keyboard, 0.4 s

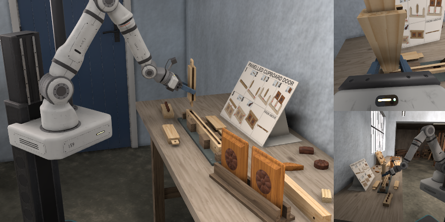R 100 569 1916, 85 50 17, 17 5 -98, 50. Base. Camera 739, -1 33 94, 100 2 0

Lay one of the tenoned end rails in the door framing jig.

> a2 f15 s4 k2 q2 l1 x10
